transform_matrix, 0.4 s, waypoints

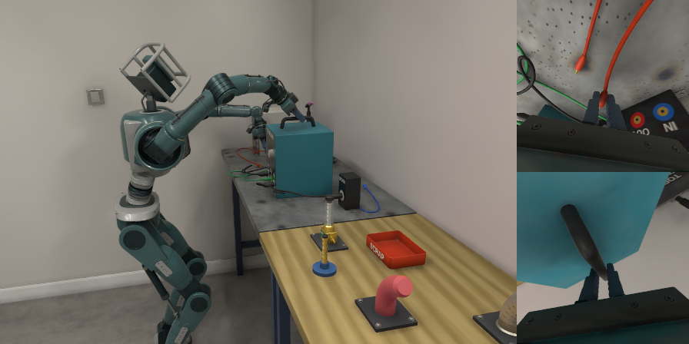R 637 -73 1191, 70 14 -70, 10 95 29, 16. L 583 308 960, 18 -33 -93, 88 47 0, 13. Base. Camera 93 -1645 1487, 21 93 -30, 97 -23 -3
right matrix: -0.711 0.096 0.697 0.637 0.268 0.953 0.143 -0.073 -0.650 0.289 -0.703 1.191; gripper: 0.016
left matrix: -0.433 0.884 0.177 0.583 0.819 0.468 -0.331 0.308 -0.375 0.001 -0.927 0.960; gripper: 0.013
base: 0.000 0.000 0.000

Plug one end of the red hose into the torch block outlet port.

right matrix: -0.715 0.099 0.692 0.637 0.270 0.952 0.143 -0.072 -0.645 0.290 -0.707 1.191; gripper: 0.000
left matrix: -0.763 0.560 0.324 0.610 0.515 0.829 -0.218 0.296 -0.390 0.001 -0.921 0.957; gripper: 0.000
